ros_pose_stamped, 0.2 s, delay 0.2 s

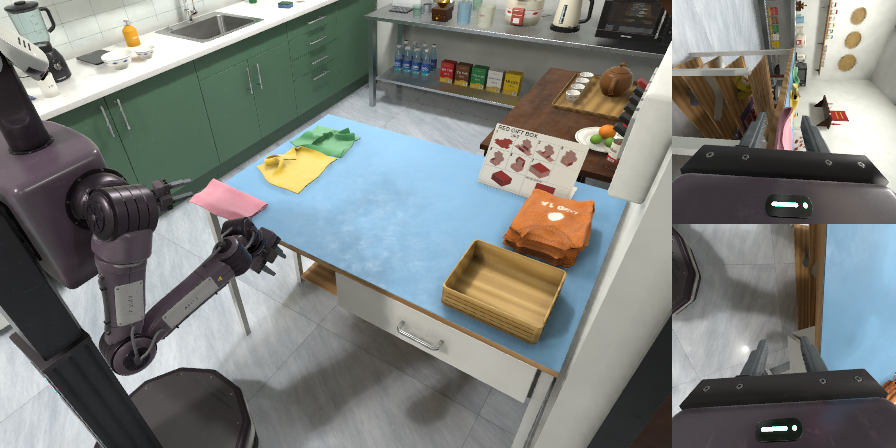R 398 -236 857, 46 0 -89, 89 0 46, 46. L 548 351 814, 95 -30 -12, 8 -14 99, 49. Base. Camera -207 -957 1739, 60 49 -63, 59 -80 -6
right_pose: {position: {x: 0.3977, y: -0.2356, z: 0.8574}, orientation: {x: 0.688, y: 0.686, z: 0.166, w: 0.168}}
right_gripper: {position: 0.0463}
left_pose: {position: {x: 0.5479, y: 0.3515, z: 0.8136}, orientation: {x: 0.625, y: 0.410, z: 0.421, w: 0.513}}
left_gripper: {position: 0.0492}
base: {forward: 0.0000, left: 0.0000, turn_left: 0.000}

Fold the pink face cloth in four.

left_pose: {position: {x: 0.5588, y: 0.3377, z: 0.8041}, orientation: {x: 0.535, y: 0.477, z: 0.482, w: 0.504}}
base: {forward: 0.0000, left: -0.0002, turn_left: 0.000}
